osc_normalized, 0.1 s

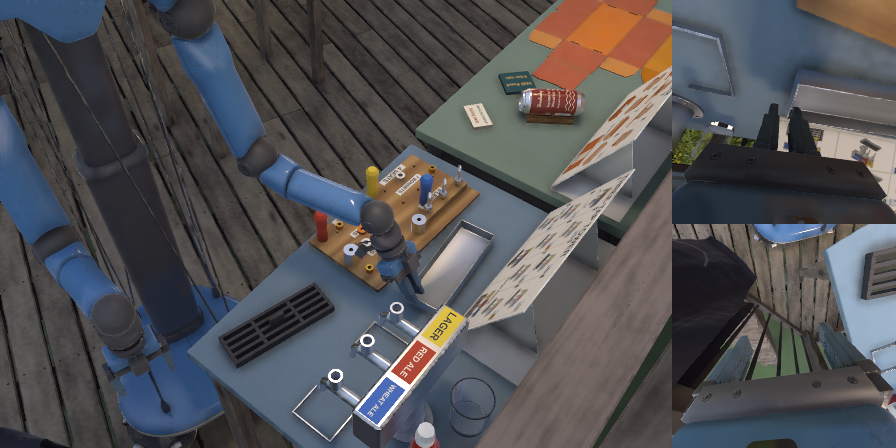R 478 -165 150, 0 0 -100, 0 100 0, 94. L 578 441 66, 46 17 -87, -35 94 -1, 18. Base. Camera 1244 -154 1341, -56 33 -76, 54 84 -4

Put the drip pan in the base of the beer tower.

[0.000, 0.000, 0.000, 0.000, 0.000, 0.000, -1.00, 0.004, 0.008, -0.001, 0.002, -0.005, -0.001, 0.62, 0.000, 0.000, 0.000]
